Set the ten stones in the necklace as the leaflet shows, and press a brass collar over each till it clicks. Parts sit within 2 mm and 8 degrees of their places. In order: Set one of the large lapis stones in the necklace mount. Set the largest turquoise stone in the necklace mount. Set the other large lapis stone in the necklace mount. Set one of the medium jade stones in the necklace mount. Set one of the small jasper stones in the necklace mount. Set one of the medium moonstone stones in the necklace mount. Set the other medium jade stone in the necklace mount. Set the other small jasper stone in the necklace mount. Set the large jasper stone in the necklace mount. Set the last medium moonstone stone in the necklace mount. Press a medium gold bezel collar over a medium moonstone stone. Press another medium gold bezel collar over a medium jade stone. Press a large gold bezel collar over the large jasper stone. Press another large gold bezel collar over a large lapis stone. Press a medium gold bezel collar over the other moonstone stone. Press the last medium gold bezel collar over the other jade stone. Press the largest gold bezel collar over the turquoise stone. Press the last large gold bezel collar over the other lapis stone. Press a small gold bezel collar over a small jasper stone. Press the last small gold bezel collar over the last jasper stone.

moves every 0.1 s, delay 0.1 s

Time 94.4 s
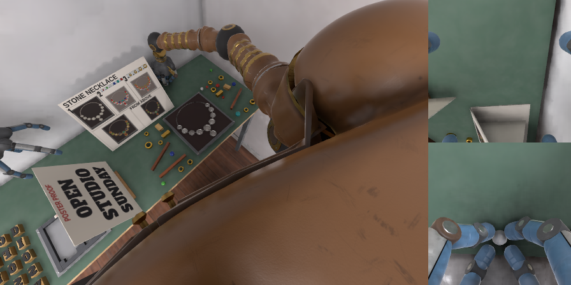C567 R425698446490598515401490498025t500478679i522500679m500522679r478500679e517594383 L311662309515598514402513511190t500605679i605500679m500395679r395500679e338595201

R502499499
Rt500499500i502500501m500502501r498500501
Rt500501500i499500500m500500501r501500500
Ri499500500m500499500
Rm500499499
Rt500501500m500499500
R503499499499500499500t500499501i503500501m500502501r498500501e491499497
R507499500498500499500t500501500i499500500m500499500r501500500e492500498
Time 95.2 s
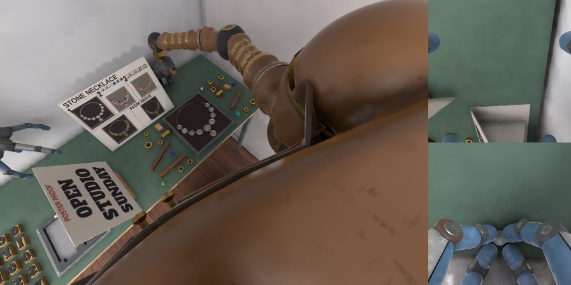C567 R426698446490598515401490498018t500481678i519500677m500519677r483500677e518594383 L311662309515598514402513511190t500605679i605500679m500395679r395500679e338595201

R510499501498500498500e493501498
R513499501497500498500t500500501i501500501m500500501r499500501e494501498
R515499501497500498500t500501500i501500500m500499500r501500500
R517500501497500498500t500499500i501500501m500500501r498500501
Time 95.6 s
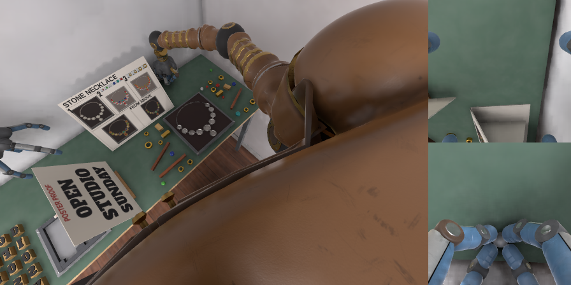C567 R429698446492599511400492499017t500482678i519500678m500519678r483500678e518593383 L311662309515598514402513511190t500605679i605500679m500395679r395500679e338595201

R517500501496500497500t500499500i500500501
R517499502496500497500
R516500501496500497500
R517500500496500497500
